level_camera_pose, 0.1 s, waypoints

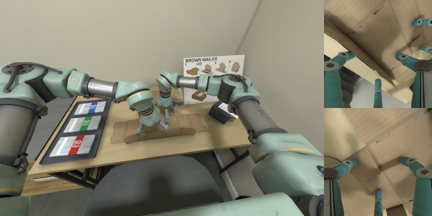R 17 514 456, 0 100 0, -79 0 -62, 111, tips 0 -62 146, 57 31 147, -53 32 147. L -32 445 309, 18 97 17, -3 -16 99, 97, tips 0 52 147, 54 -36 146, -45 -26 146. Base. Camera 531, 0 72 70, 100 0 0
R504628364500600500421500438111t500500500i500500500m500500500 L492611327518597517497484599097t500500500i500500500m500500500 B500500500

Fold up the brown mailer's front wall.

R504632364500600500421500438110t500504500i502502500m497498500 L489610323532594513504485599090i492510500m501501500
